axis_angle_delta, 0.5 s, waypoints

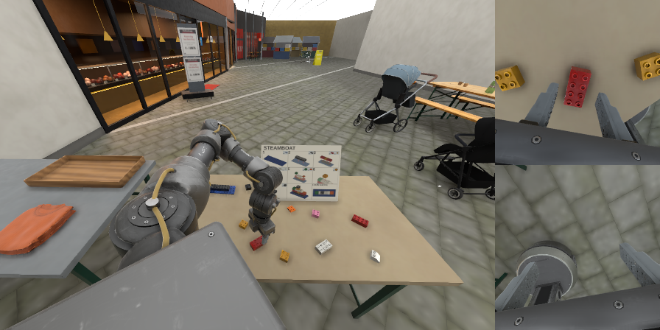R 487 -399 162, 0 0 -100, 0 -100 0, 110. L 352 362 62, 0 0 -100, -5 -100 0, 52. Base. Head 56 36. Camera 99 73 694, 45 67 -59, 83 -55 0

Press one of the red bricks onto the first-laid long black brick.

right position: 0.0 0.0 0.0
left position: 0.0 -0.1 -4.2; rotation: 0.01 -0.03 1.00 0.5
base: 0.0 0.0 0.0
